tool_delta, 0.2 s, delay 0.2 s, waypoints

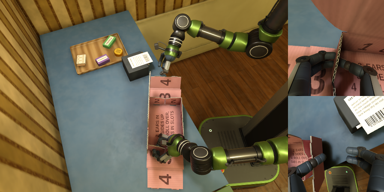R 58 825 642, -38 89 -23, 4 27 96, 44, tips 0 -31 130, 12 30 131, -12 30 131. L 18 903 274, -72 69 7, 4 -5 100, 0, tips 0 6 127, 12 -8 130, -12 -10 130. Base. Camera 921, -3 86 52, 100 3 0

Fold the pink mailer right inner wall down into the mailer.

R487467527523500510501t500500500i500500500m500500500 L494501506500503501500t500490492i500510493m500510495 B500500500
